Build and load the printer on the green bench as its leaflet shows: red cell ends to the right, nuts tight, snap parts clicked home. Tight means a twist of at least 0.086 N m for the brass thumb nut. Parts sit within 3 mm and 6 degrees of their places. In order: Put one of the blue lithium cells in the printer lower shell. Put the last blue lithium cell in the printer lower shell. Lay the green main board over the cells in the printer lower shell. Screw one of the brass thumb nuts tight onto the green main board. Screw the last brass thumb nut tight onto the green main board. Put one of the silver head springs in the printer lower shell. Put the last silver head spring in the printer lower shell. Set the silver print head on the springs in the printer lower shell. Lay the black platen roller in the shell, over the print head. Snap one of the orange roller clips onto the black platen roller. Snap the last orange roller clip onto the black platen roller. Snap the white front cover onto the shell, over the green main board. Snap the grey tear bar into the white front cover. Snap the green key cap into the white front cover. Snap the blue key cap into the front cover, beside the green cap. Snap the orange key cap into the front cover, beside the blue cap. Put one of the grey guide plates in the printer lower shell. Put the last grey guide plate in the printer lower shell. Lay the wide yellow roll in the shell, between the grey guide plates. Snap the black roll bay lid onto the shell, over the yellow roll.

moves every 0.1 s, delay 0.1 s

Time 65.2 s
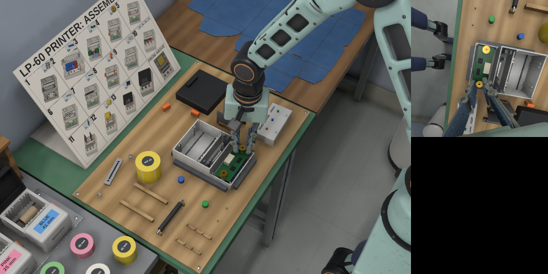C552 R520762445500600500403500523017e563619419

R500501499500558499500
R500501499500558499500
R500501499499559500500
R500501499499558500500
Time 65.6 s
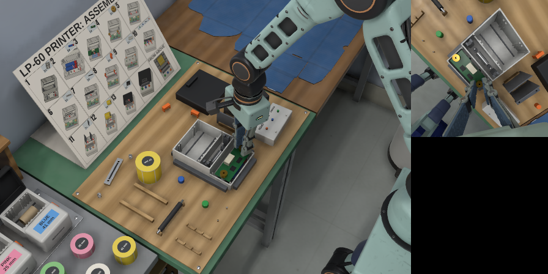C552 R520762445500600500457500590017e556619411

R500501499500558500500
R500501499500558499500
R500501499499558500500
R500501499499558500500
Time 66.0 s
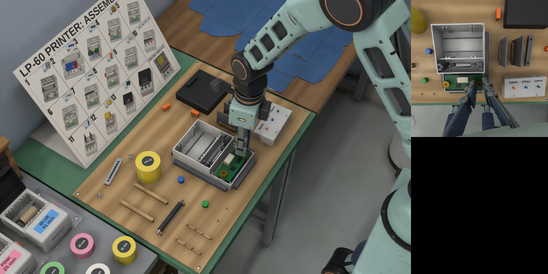C552 R520762445500600500543500590017e551619405

R500501499500557500500e482505482
R499501499500558499500
R499501499500558499500
R499501499500558500500
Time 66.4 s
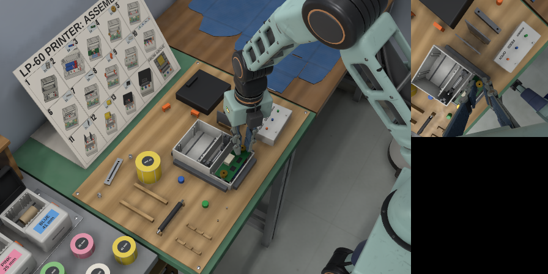C552 R520761445500600501597500523017e544621398

R500501500500558500500
R500501500500558500500
R500501500500559500500
R500501500500557500500
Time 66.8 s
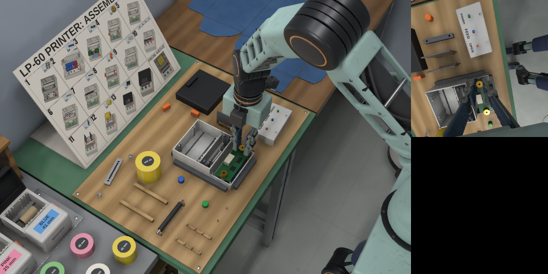C552 R519761445500600501579501439017e537624391

R500501500500558500500
R500501500500553500500
R500501500500533499500
R500501500500511499500
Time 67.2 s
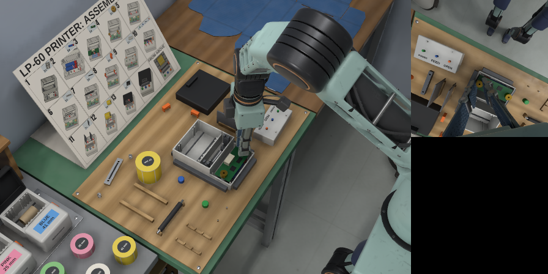C552 R519761445500600501505501400017e531628384

R500501500500502500500
hold
R500501500500499500510
R500501500500499500509
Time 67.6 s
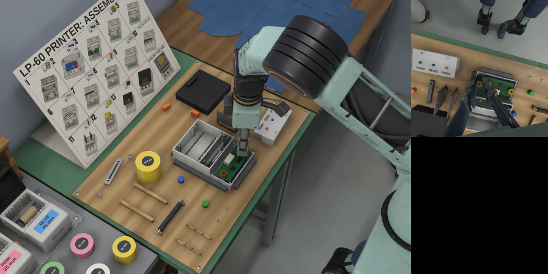C552 R519761445500600501495501400017e530629383

hold
hold
R500500500500496500500e498502499
R500500500500476500500
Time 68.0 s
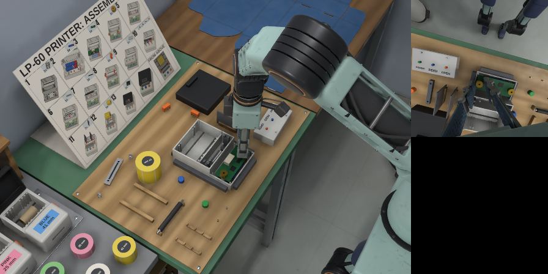C552 R519762445500600501495501400026e530629383

R500500500500453500500
R501500500500444500500
R500500500500443500500
R500500500500441500500
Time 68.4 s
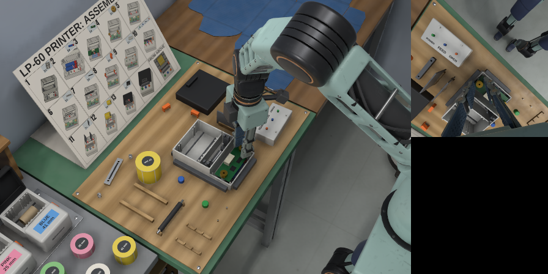C552 R520762445500600501551501414026e534626387

R500499500500442500500
R500500500500442500500
R500500500500443500500
R500499500500443500500
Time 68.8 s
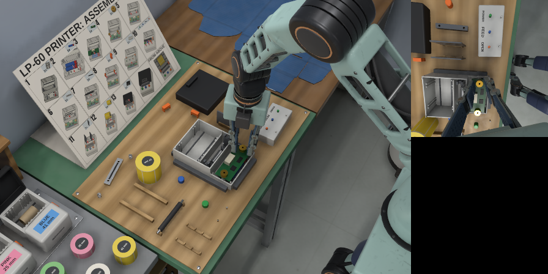C552 R520762445500600501599500487026e541622395

R500500500500441500500
R500500500500442500500
R500500500500442500500
R500500500500442500500e513498514
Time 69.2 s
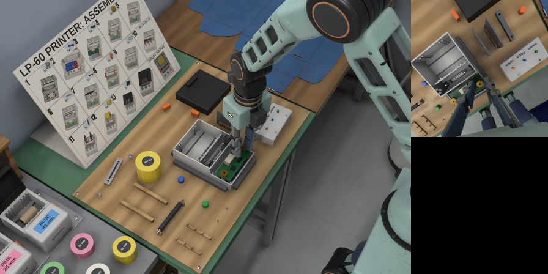C552 R520762445500600501573499568026e547620402

R500500500500443500500
R500500500500442500500
R500500500500442500500
R500500500500442500500
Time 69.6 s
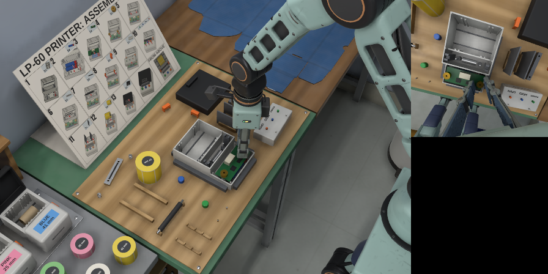C552 R520762445500600500493500600026e553619409

R500500500500442500500
R501500500500442500500e512501513
R501500500500443500500
R500500500500442500500
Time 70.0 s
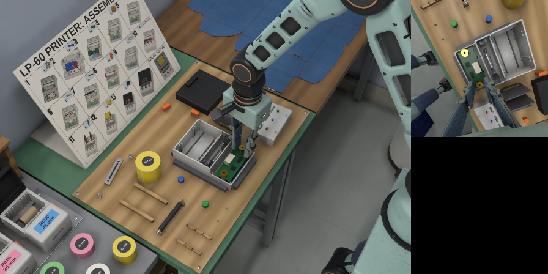C552 R520762445501600500418500558026e559619415

R500500500500447500486
R500500500500467500500
R500500500500489500500
hold
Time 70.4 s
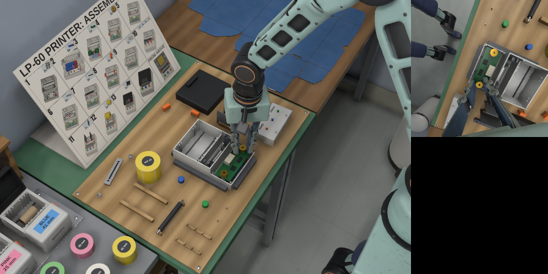C552 R520762445501600501401501488017e564620421

R500500500500505500500
R500500500500526500495
R500500500499547500500
R500500500500556500500
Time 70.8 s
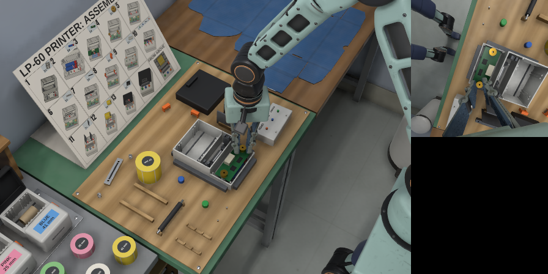C552 R520762445501600500400501503017e563620420

R500500500500558500500
R500500500500557500500
R500500500500557499500
R500500499500558499500e483501482
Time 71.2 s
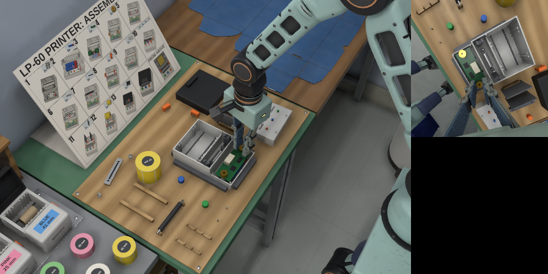C552 R520762445500600500438500579017e558619414

R500500499500558500500
R500500499500558500500
R500500500499558500500
R500500500499558500500
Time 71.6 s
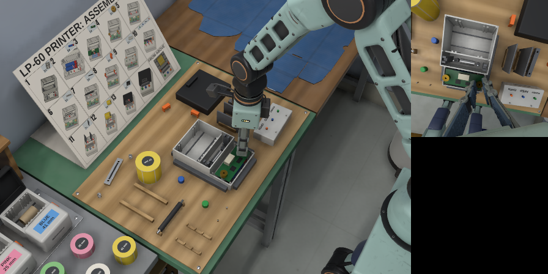C552 R520762445500600501522500597017e552619407

R500500499500558500500
R500500499500558499500
R500501499499558500500e482506482
R500501499499557500500
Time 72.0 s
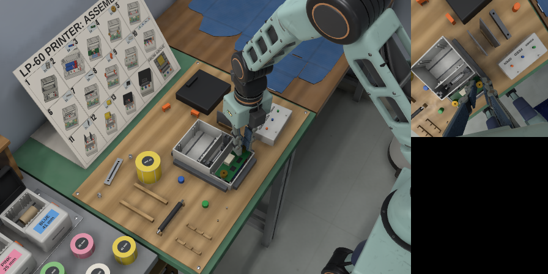C552 R520762445500600501590500543017e546620400

R500501499500558499500
R499501499500558499500
R499501499500558500500
R500501499500558500500
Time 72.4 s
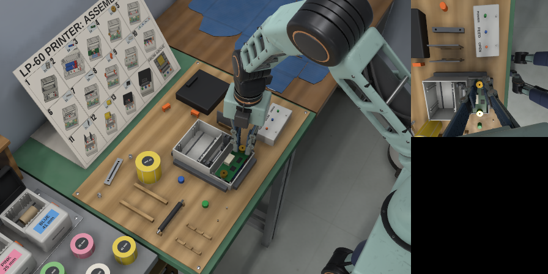C552 R520762445500600501591500458017e538623392

R499501499500558500500
R499501499500557500500
R499501499500554500500
R499501499500533500500
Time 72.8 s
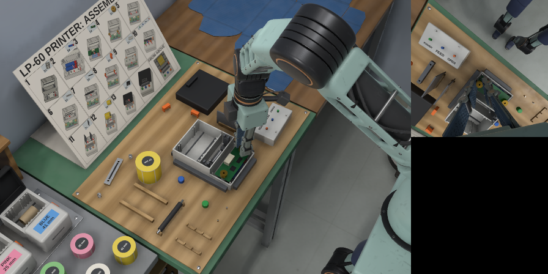C552 R520762445500600501524501403017e532628385

R499501499500511500500
hold
hold
R500500500500500500500
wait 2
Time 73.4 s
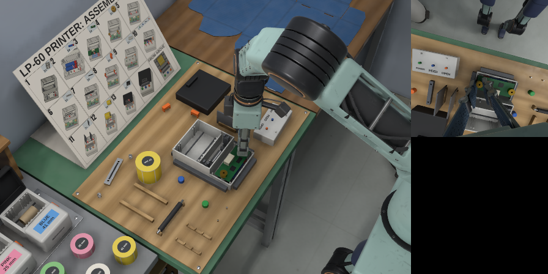C552 R519762445500600501494501400017e530630383

hold
R500500500500499500510
R500500500500500500509
R500500500500500500500
hold
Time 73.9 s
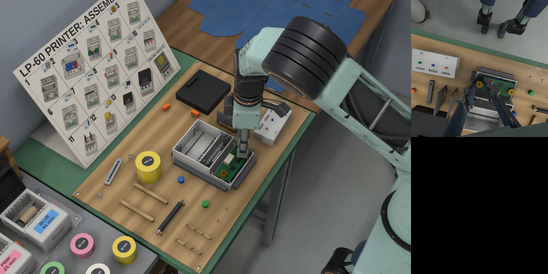C552 R519762445500600501494501400026e530629383

R500500500500490500500
R500501500500467500500
R500501500500449500500
R500500500500443500500
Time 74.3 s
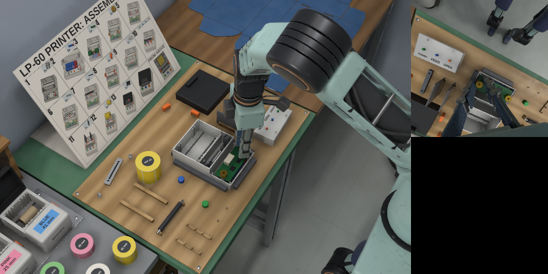C552 R519762445500600501527501404026e532628385

R500500500500442500500
R500500500500442500500
R500499500500442500500
R501499504501442500500
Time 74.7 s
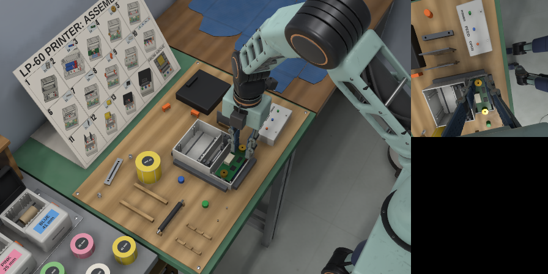C552 R519762444500600500592500461026e538623392

R501501504500442500500
R500500500500442500500
R500499500500442501500e514495514
R500500500500441500500
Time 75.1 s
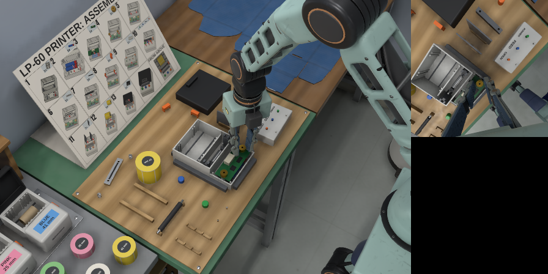C552 R520762445500600501589500546026e545620400

R500501500500441500500
R500500500500442500500
R500499500500443500500
R500500500500442500500
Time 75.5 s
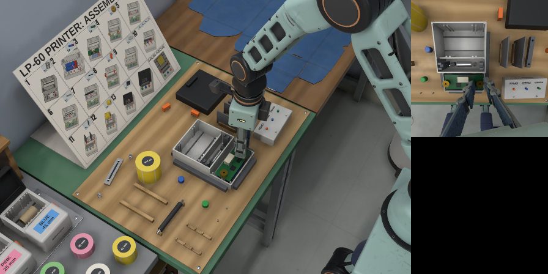C552 R520762445500600500519500598026e551619406

R500500500500443500500
R500500500500443500500
R500500500500443500500
R500500500500442500500
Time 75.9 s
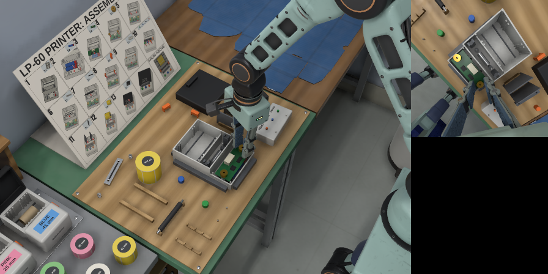C552 R520762445501600500436500577026e557619413

R500500500500443500500
R501500500500442500500
R500500500500452500486e510503511
R500500500500474500500
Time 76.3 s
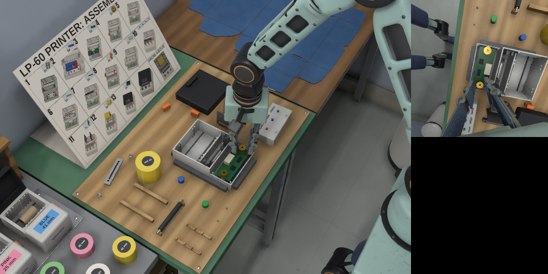C552 R520762445501600501400501500026e563620419

hold
hold
R500500500499510500500
R500501500499532500500
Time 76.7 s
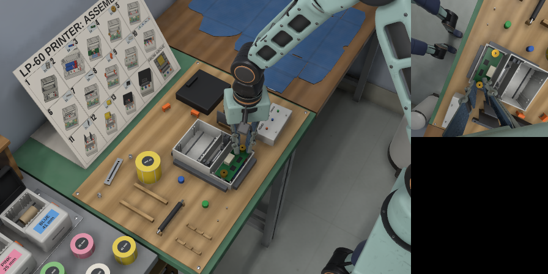C552 R520762445501600501401501489017e564620421

R500501500500551500500
R500501500500558500500
R500501499500558500500
R501501499500558499500
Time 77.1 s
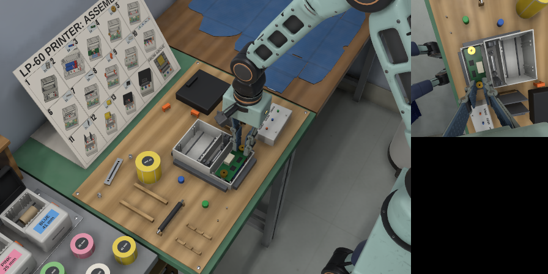C552 R520762445500600500420500560017e561619417

R501501499500558499500
R500501500500557499500e483500483
R500501500499557500500
R500501499500558500500
